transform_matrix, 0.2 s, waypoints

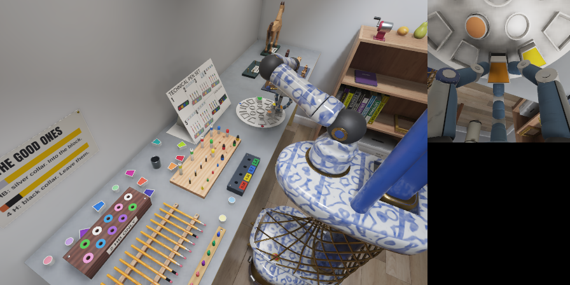R 341 -428 49, 0 0 -100, -10 -100 0, 27, tips 0 -22 146, 19 11 146, -17 10 146. Base. Camera 178 704 822, 33 -63 -70, -88 -47 2
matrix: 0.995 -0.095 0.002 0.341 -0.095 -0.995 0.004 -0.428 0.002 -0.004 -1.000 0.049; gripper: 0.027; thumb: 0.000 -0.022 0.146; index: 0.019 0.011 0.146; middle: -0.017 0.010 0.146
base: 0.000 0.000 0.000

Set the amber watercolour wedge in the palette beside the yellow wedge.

matrix: 0.996 -0.095 0.003 0.340 -0.095 -0.996 0.004 -0.428 0.002 -0.004 -1.000 0.045; gripper: 0.012; thumb: 0.000 -0.016 0.144; index: 0.012 0.004 0.142; middle: -0.012 0.006 0.144
